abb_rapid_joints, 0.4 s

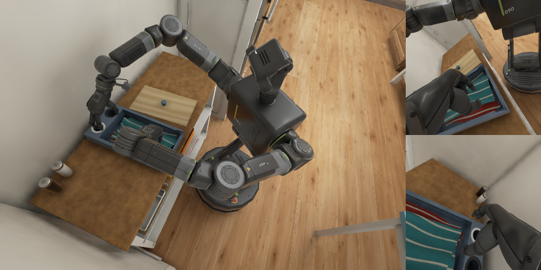R joints -39 133 42 79 130 -47 -13, 609 -308 142, -3 2 -100, 88 47 -1, 81, tips 15 0 124, 23 95 126, 6 96 125, -10 40 66, -21 39 60. L joints 110 -2 -88 49 136 -95 -81, 480 -94 143, -1 1 -100, 75 66 0, 13, tips 15 -27 124, 15 -67 126, 7 -44 75, -10 -40 66, -22 -39 59. Torso joints 198. Base. Camera 565 285 834, -34 -41 -85, -85 51 9
T_ROB_R: MoveAbsJ [-39.4,133.5,42.1,79.1,129.5,-47.2,-12.9], vmax, fine, tool0;
T_ROB_R: g_MoveTo 80.7;
T_ROB_R: Set_thumb [15.1,0.0,124.5];
T_ROB_R: Set_index [23.2,95.1,126.1];
T_ROB_R: Set_middle [6.0,96.2,125.2];
T_ROB_R: Set_ring [-10.0,40.4,66.4];
T_ROB_R: Set_little [-21.5,38.8,59.8];
T_ROB_L: MoveAbsJ [110.4,-2.5,-88.3,49.3,135.7,-95.1,-81.3], vmax, fine, tool0;
T_ROB_L: g_MoveTo 13.5;
T_ROB_L: Set_thumb [15.3,-27.0,124.1];
T_ROB_L: Set_index [15.0,-67.0,125.7];
T_ROB_L: Set_middle [6.6,-43.8,74.6];
T_ROB_L: Set_ring [-10.0,-40.0,65.7];
T_ROB_L: Set_little [-21.6,-39.2,59.3];
Set_torso [197.7];
Set_base [0.0,0.0,0.0];

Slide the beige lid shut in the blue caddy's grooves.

T_ROB_R: MoveAbsJ [-20.7,127.8,23.2,96.5,114.0,-40.9,14.7], vmax, fine, tool0;
T_ROB_R: g_MoveTo 49.3;
T_ROB_R: Set_thumb [15.1,13.0,124.4];
T_ROB_R: Set_index [23.5,77.3,125.2];
T_ROB_R: Set_middle [5.9,77.1,125.2];
T_ROB_R: Set_little [-21.3,38.8,59.9];
T_ROB_L: MoveAbsJ [110.3,-2.5,-88.3,49.2,135.7,-95.2,-81.5], vmax, fine, tool0;
T_ROB_L: g_MoveTo 13.1;
T_ROB_L: Set_index [15.3,-66.2,124.9];
T_ROB_L: Set_middle [6.5,-43.9,74.8];
T_ROB_L: Set_ring [-10.2,-40.8,65.1];
T_ROB_L: Set_little [-21.0,-39.3,59.0];
Set_base [-0.1,0.0,0.0];
